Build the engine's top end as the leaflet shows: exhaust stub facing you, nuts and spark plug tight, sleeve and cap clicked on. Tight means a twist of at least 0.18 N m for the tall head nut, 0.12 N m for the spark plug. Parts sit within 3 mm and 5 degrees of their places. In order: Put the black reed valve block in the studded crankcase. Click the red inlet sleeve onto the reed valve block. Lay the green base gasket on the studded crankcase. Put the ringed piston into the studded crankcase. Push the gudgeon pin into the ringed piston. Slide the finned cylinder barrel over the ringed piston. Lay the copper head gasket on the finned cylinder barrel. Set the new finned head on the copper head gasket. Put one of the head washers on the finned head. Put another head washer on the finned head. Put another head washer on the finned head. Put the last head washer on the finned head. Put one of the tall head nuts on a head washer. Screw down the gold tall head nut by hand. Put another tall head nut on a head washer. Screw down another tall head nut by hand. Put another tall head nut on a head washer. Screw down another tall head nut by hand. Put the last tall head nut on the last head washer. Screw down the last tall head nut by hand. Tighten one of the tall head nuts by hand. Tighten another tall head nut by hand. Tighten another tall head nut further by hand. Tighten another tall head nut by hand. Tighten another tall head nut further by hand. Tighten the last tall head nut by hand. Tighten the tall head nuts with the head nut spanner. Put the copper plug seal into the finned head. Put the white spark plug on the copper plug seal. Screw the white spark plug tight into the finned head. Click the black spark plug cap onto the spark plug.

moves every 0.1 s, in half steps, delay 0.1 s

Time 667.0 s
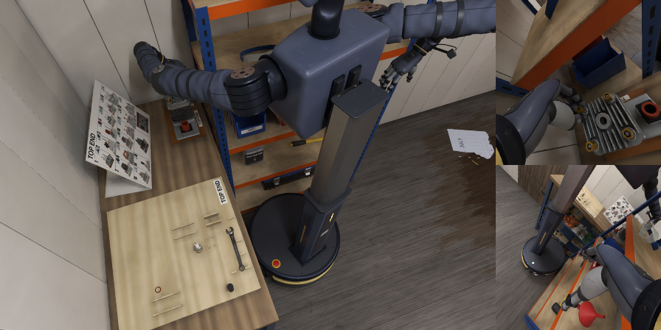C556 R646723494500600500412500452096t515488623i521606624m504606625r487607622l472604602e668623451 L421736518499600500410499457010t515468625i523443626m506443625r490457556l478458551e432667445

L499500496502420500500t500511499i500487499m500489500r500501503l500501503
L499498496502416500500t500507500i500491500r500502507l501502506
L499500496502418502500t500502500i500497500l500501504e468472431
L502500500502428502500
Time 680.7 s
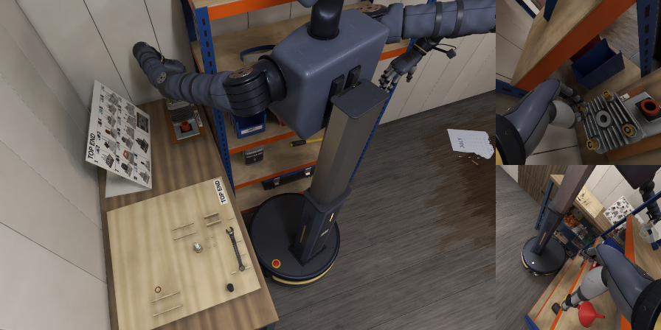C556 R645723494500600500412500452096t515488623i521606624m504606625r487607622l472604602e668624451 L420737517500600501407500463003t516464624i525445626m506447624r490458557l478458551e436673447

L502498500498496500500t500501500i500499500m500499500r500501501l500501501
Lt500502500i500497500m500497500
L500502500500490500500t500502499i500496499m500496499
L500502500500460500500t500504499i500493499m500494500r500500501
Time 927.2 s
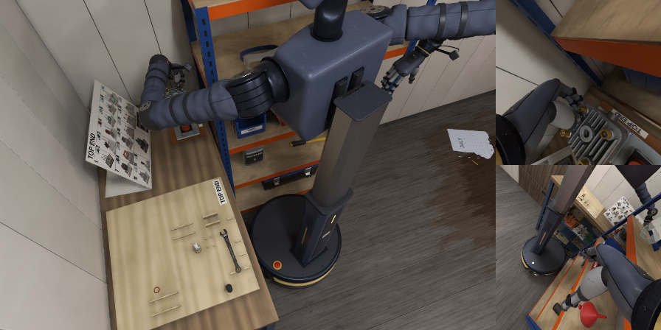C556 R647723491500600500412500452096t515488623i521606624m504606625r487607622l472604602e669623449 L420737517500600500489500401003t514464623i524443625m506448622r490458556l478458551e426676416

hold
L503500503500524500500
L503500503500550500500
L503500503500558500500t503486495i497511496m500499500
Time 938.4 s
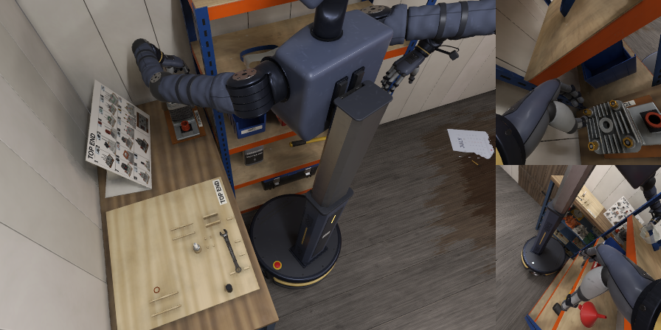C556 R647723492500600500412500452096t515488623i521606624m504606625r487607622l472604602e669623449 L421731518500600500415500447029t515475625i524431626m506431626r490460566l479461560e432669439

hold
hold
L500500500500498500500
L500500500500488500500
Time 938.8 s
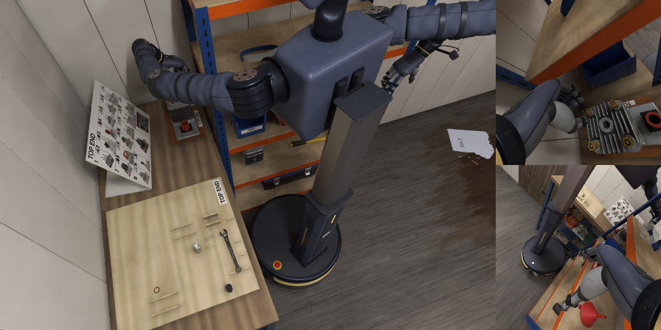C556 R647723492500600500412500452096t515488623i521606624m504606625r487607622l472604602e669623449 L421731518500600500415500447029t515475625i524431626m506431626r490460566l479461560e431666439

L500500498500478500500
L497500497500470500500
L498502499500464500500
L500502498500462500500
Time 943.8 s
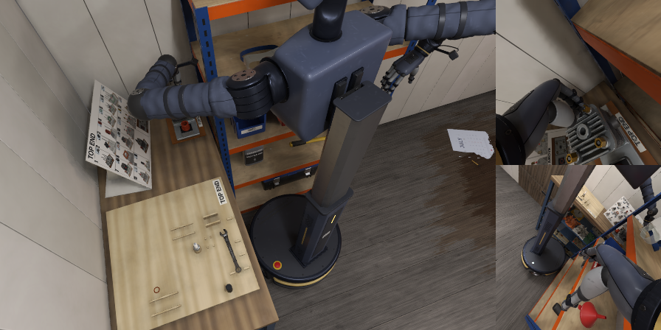C556 R647723491500600500412500452096t515488623i521606624m504606625r487607622l472604602e669623449 L418736517500600501528501404000t515451619i524446625m505455620r491460561l479461556e422664417

L511502495m500504498l500500498
Lt502491495i495516493m499504499r499499498l500500498
R499498496 L502502489t501494497i495513495m500501501r499499498l500499498
L496498491i496511495
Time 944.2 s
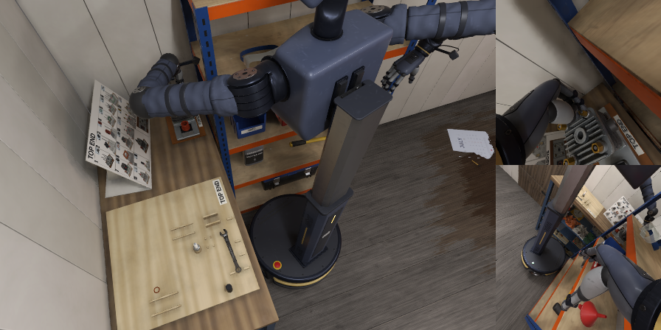C556 R647723492500600500412500453096t515488623i521606624m504606625r487607622l472604602e669623449 L420736518500600500527500404000t517438613i524453623m504464615r491460558l479460553e422664417

L498500499500500500500t501497499m501498502r500499499l500499499
R498500500 L497504503t502499500i496511494l500499499
Lt503500501i499512494r500498499
hold
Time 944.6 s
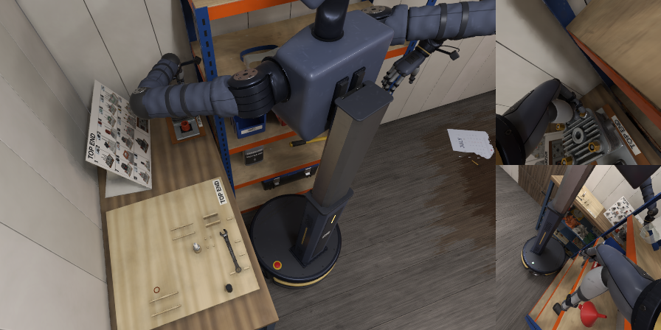C556 R648723492500600500412500453096t515488623i521606624m504606625r487607622l472604602e669623449 L422736518501600501527501404000t515433611i520457622m505465615r490459557l478459551e422664417

Li498507496
L490504494
L490500494m500498503
L491496496i497505497
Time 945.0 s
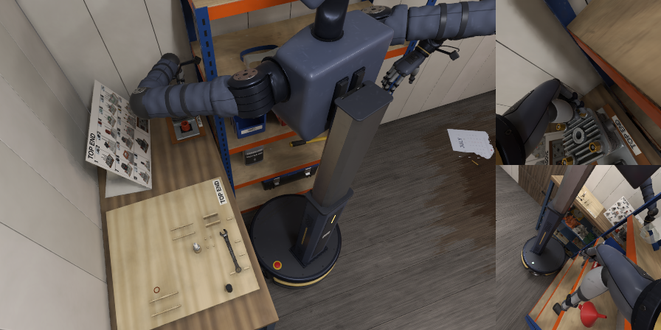C556 R647723492500600500412500452096t515488623i521606624m504606625r487607622l472604602e669623449 L421736518501600501527501404000t516433611i523458622m505465615r490457556l478458551e422664417

L491492498i496506497
L494490499
L493490497i497507497
L491490498i498510495
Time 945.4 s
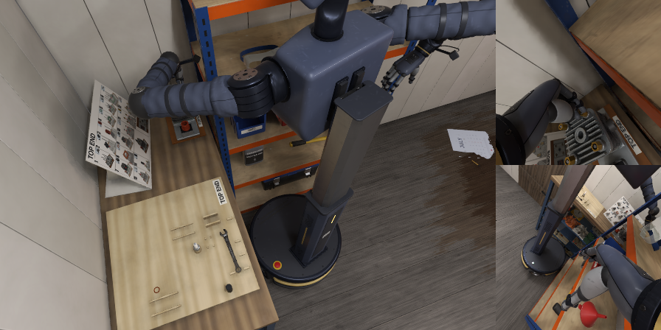C556 R647723492500600500412500452096t515488623i521606624m504606625r487607622l472604602e669623449 L421734518501600501527501404000t514433611i521455623m505464618r490457556l478458551e422664417

L491488498m499500500
L497488497i497509495
Lt502500500i496506497
R502500500 Lt501499500i496507496
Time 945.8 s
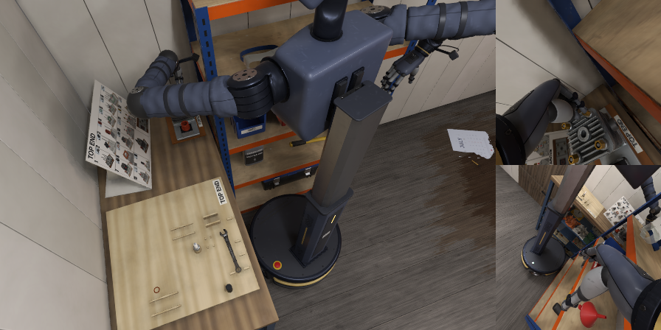C556 R647723492500600500412500452096t515488623i521606624m504606625r487607622l472604602e669623449 L420732518501600501527500404000t517434612i523457622m505464618r490457556l478458551e421663416

L500498502i497509495
Li498510495
hold
hold
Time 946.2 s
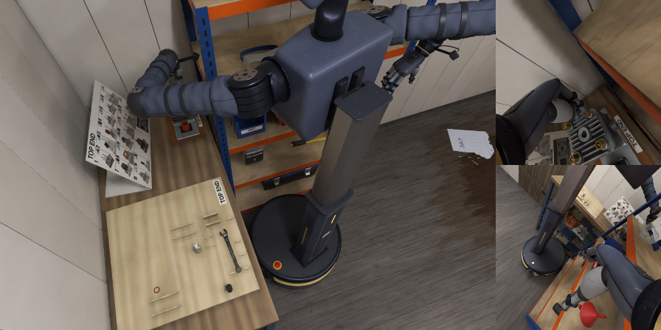C556 R647723492500600500412500452096t515488623i521606624m504606625r487607622l472604602e669623449 L420731518500600501527500404000t516433612i522456622m504464617r490457556l478458551e421662416

Lt502502501i498507496m501497501
Lt500516508i500496500m502487505r500500503l500500502
Lt500534512i502482503m501476507r500503505l501502506
Lt500542513i503477503m500471508r500502509l501502505
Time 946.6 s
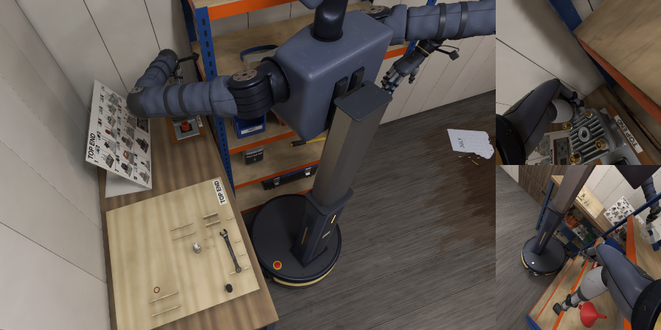C556 R647723491500600500412500452096t515488623i521606624m504606625r487607622l472604602e669623449 L420731518500600501527500404000t515433612i523456622m505463617r490457557l478458551e421662416

Li503478503m501474508l500501503
L500500498m501472510r500500504l500500502
Lm501472511r500500502
Li503479506l500500502
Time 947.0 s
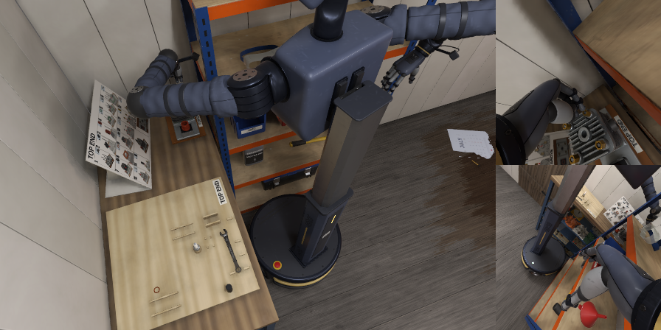C556 R647723492500600500412500452096t515488623i521606624m504606625r487607622l472604602e669623449 L420731518500600501527500404000t517434609i522453619m505459614r490459565l478460557e421662416

hold
hold
hold
Ll501501501
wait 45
L500500502
hold
hold
hold
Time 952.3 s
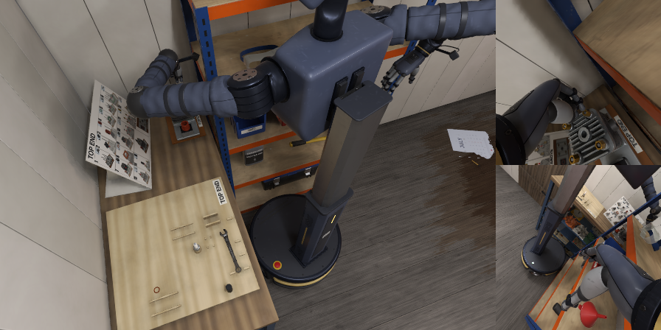C556 R647723492500600500412500452096t515488623i521606624m504606625r487607622l472604602e669623449 L420731518500600501527500404000t517434609i522453619m505459614r490460566l479461560e421662417

hold
hold
hold
hold
hold
hold
hold
L500500500
hold
hold
hold
hold
hold
hold
hold
hold
hold
hold
hold
hold
hold
Lt498536515i503484506m501478512
Lt498542515i502479506m501472512
Lt498544515i502477506
Lm501471511
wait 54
Lt503508507i498503500m500508488
Lm500515481
Lm500515481
Lt505508506m500512483
Lm500510483
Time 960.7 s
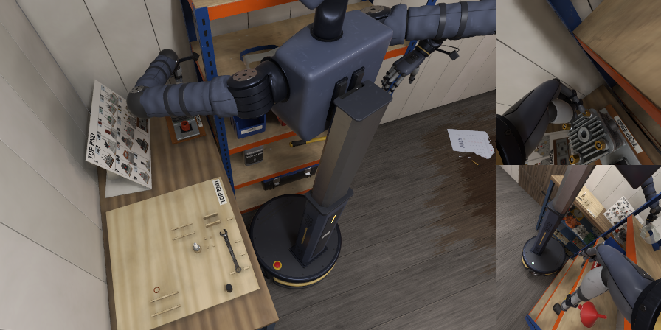C556 R647723492500600500412500452096t515488623i521606624m504606625r487607622l472604602e669623449 L420731518500600501527500404000t515434611i521456620m505464605r490460566l479461560e421662417

hold
Lm500509483
hold
Lm500509483
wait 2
Lt501529514i500480506
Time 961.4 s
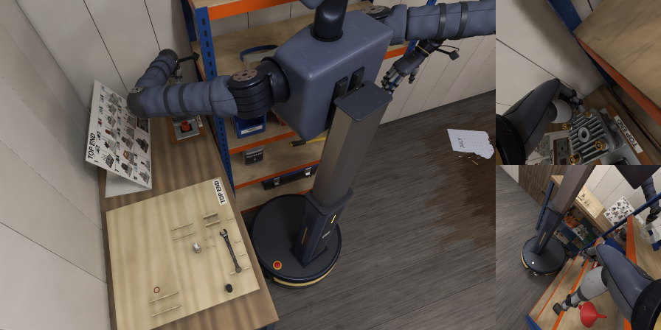C556 R647723492500600500412500452096t515488623i521606624m504606625r487607622l472604602e669623449 L420731518500600501527500404000t516433611i521455620m506463602r490460566l479461560e421662417

Lt500543514
Lt500542514
hold
Lt499544514m500510483
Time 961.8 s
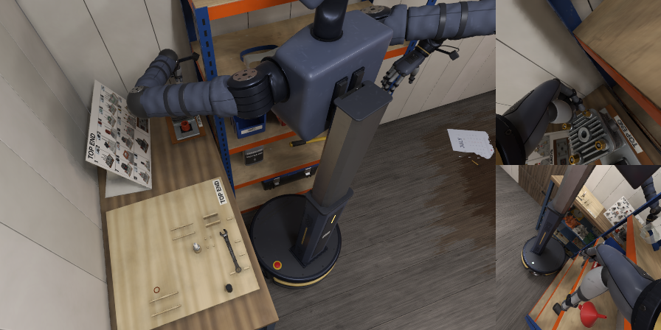C556 R647723492500600500412500452096t515488623i521606624m504606625r487607622l472604602e669623449 L420731518500600501527500404000t516434610i521452621m506464602r490460566l479461560e421662417

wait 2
Lm500509484
hold
Lm500509484
Lm500509484
hold
Lm500509484
L500496498
L500490498
L500488500i500482505
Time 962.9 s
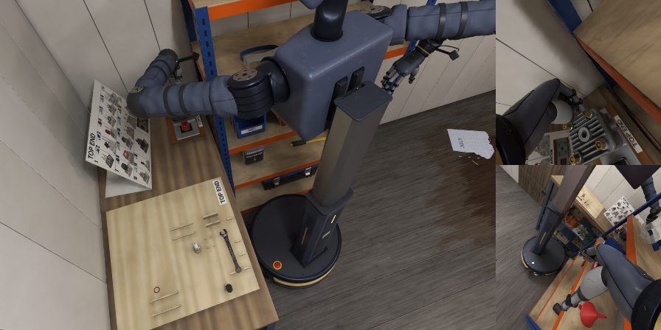C556 R647723492500600500412500452096t515488623i521606624m504606625r487607622l472604602e669623449 L420731518500600501527500404000t516435609i521453621m505465603r490460566l479461560e421662416

L500488502
Lm500508485
L500498500
hold
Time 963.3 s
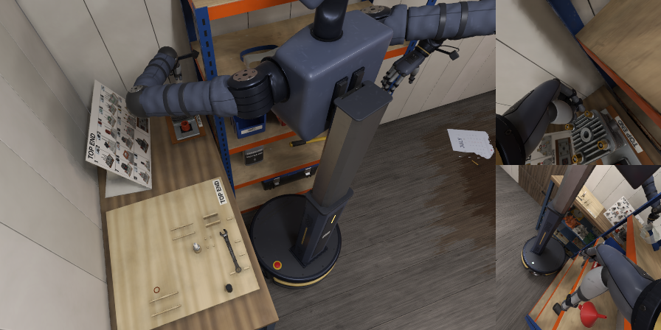C556 R647723492500600500412500452096t515488623i521606624m504606625r487607622l472604602e669623449 L420729518500600501527500404000t516435609i521453620m505465603r490460566l479461560e421661416

L500500498
Lt498530514i502485505m500496505
Lt499541514i503473505m500466519
Lt496545515i504467505m499459520
Lt498553516i504460505m499455516
Lt497566516i503453506m499449513
